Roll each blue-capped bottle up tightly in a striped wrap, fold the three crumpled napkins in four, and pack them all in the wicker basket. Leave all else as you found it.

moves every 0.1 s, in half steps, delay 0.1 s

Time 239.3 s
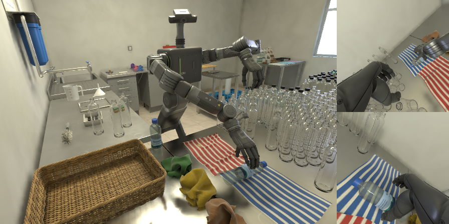C522 R581627412505599488542486410089t515495624i521599625m504598625r488599621l472599605e501546462 L603559478500600499462501593046t515483624i521423625m504423625r487423622l472421609e640519566

R466492535502500500500m500499500r500497500l500499501
R455492550504502501500t500506501i500497501m500498500l500498501
R448492557504502501500t500503500i500497500m500497500r500497500l500499500
R447492562504500501500t500506501i500497501m500498500l500499501e447482488
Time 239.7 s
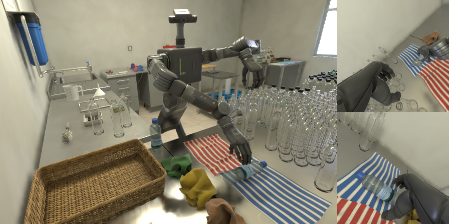C522 R574626420505599489541488410083t515499625i521596626m504597625r488596621l473597606e494544460 L603559478500600499462501593046t515483624i521423625m504423625r487423622l472421609e640518566

R445494562504500501500t500498499i500501499l500499501e453482491
R446496564505500503500t500499500i500501500r500498500l499499501
R448498564505502503500t500507500i500496500m500497500r500496500l500497501
R450500563505502503500t500502500i500497500r500497500
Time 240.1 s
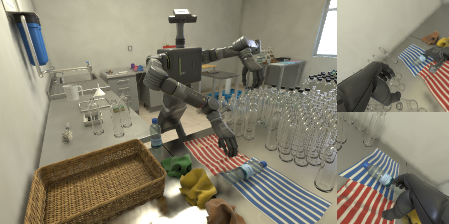C522 R564625432504600491541490409081t515500625i521596626m504595625r488594621l472594607e483541458 L603559478500600499462501593046t515483624i521423625m504423625r487423622l472421609e640518566

R452500565t500503500i500496500m500495500r500497500l500498501e465498499
R450498567504500501500t500498500i500501500m500499500e463494499
R452500565504502501500t500506500i500498500m500499500r500497500l500498501e467498500
R452504565505502503500t500501500m500497500l500498501e470506502
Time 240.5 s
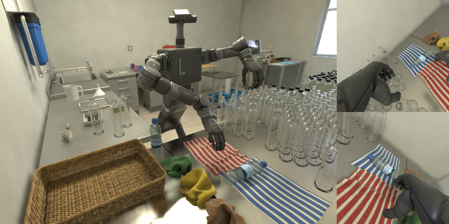C522 R554625445504600494540493409074t515503625i521592626m504591625r488591621l473592608e474541458 L603559478500600499462500593046t515483624i521423625m504423625r487423622l472421609e640519566

R452510567503502504500t500502500i500497500m500495500r500497500l500497501e476510503
R452514567503502504500t500501500i500496500e476514503
R454516566502502502500t500503500i500499500m499500500r500497500l500497500e480518504
R456520566504502501500t500498500i500501500m500499500r500499500l500499500e482518504
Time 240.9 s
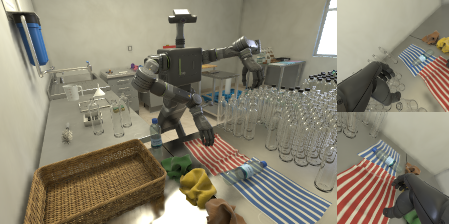C522 R544628458502600495539495408066t515507625i521588626m504587625r488587621l473589609e469542459 L603559478500600499462501593046t515483624i521423625m504423625r487423622l472421609e640519566

R456522566t500502500i500496500m500496500r500497500l500498500e487522505
R460524565502502502500i500496500e493528506
R462532565e499536506
R470540561t500503500i500498500e506540507
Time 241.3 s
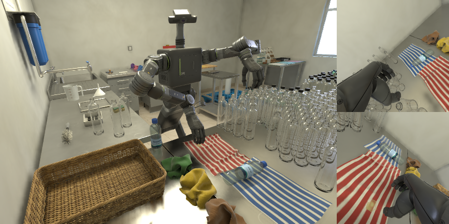C522 R536633471501600497538497407061t515508625i521585626m504583625r488584621l473586609e466547460 L603559478500600499462500593046t515483624i521423625m504423625r487423622l472421609e640519566

R474550554t500505500i500497500m500498500e506548509
R482548540t500498500i500501500m500499500e499552515
R488546529t500500499i500499500e493552516
R493534516m500501500
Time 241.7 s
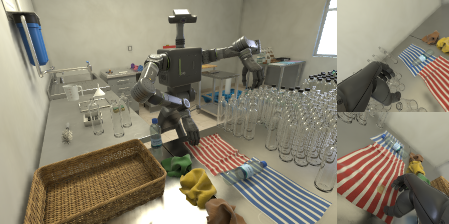C522 R531642480501600497538497407058t515510625i521584626m504582625r488584621l473586609e466556462 L603559478500600499462501593046t515483624i521423625m504423625r487423622l472421609e640519566

R495526507i500499500
R494512499500498500500
R488504500500496500500
R480504500500494500500t500500501
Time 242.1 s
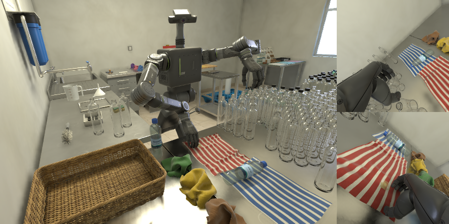C522 R530646481501600498538498408058t516510624i521583626m504583625r488584621l473586609e465561463 L603559478500600499462501593046t515483624i521423625m504423625r487423622l472421609e640519566

R475504499500494500500e465502507
R473504497498492500500t498499501e459504510
R473504497498494500500e461504510
R482506500498496500500
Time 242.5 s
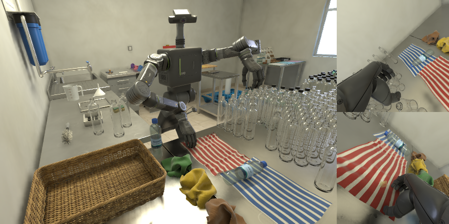C522 R526646481501600498543498410057t517511625i521583626m504583625r488584621l473586609e459560464 L603559478500600499462501593046t515483624i521423625m504423625r487423622l472421609e640519566

R492506500t497500500
hold
hold
R485506499498496500500t497500500
R477506498498494500500
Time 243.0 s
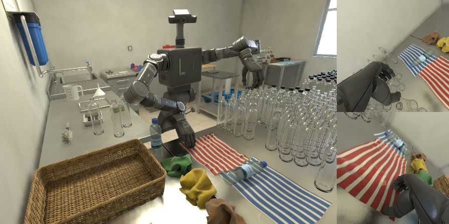C522 R525646481501600498543498410058t516510625i521583626m504583625r488584621l473586609e456560465 L603559478500600499462501593046t515483624i521423625m504423625r487423622l472421609e640519566

R473506497498492500500
R475506497498492500500e466498511
R477506497498492500500e464502513
R481502496e468502513
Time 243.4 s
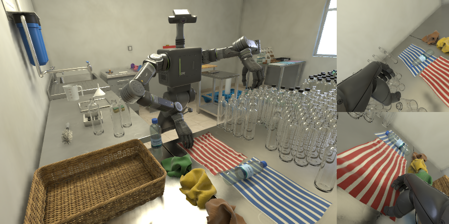C522 R521646480501600499548498412057t515511625i521583626m504583625r488584621l473586609e451559466 L603559478500600499462501593046t515483624i521423625m504423625r487423622l472421609e640519566

R489484496t498500499e477494507
R499462494498498498500t498498499i500501500m500502500r500501500l500501500e482480502
R514440487498498498500t500498500e491470496
R524434477t502497500i500503500m500503500r500502500l500502500e498466492
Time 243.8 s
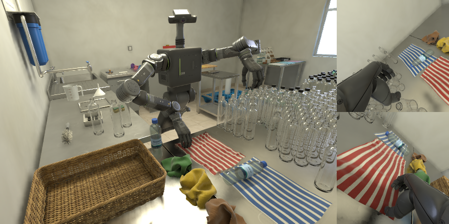C522 R519643479501600498550498413058t513510624i521583626m504583625r488584621l473586609e446557467 L603559478500600499462500593046t515483624i521423625m504423625r487423622l472421609e640519566

R538444464498502500500i500503500r500503500l500502500e513468485
R548458456t501498500i500503500m500502500l500502500
R557468450498502500500t501497500i500503500m500503500r500503500l500502499
R559474447498504498500t500498500
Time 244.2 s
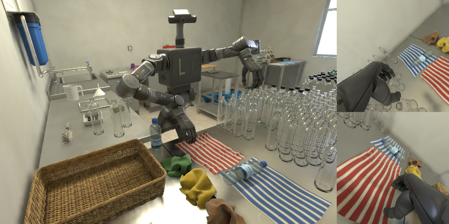C522 R526633472501600497549497413064t515507624i521586626m504586625r488587621l473589609e448551465 L603559478500600499462501593046t515483624i521423625m504423625r487423622l472421609e640519566

R559478447t500497500i500503500m500503500r500503500l499503499
R559480447498504498500l499505499e544488485
R559482447t500497500i500503500m500503500r500503500l499506498e548488486
R558486445498504498500e548486486
